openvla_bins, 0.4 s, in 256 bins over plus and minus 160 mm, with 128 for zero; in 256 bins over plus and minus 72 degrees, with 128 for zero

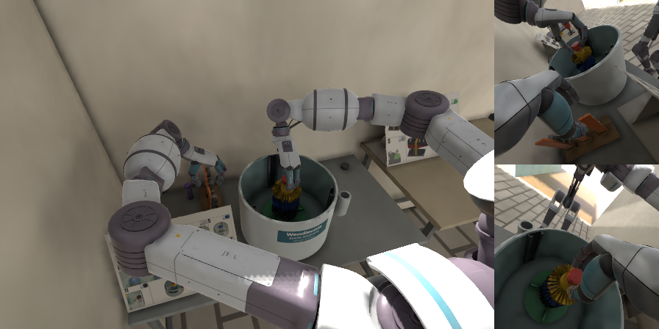R 153 52 1031, 1 74 68, 14 67 -73, 48, tips 21 24 153, 34 92 155, 9 92 154. L -151 62 1071, 3 75 66, -97 19 -17, 58, tips 22 -19 153, 33 -97 155, 9 -97 154. Base. Camera 1021, -3 -74 -67

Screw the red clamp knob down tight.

128 128 128 128 118 119 103 128 128 128 128 128 128 128 128 128 128 128 128 128 128 128 124 128 128 128 128 128 128 128 128 128 128 128 128
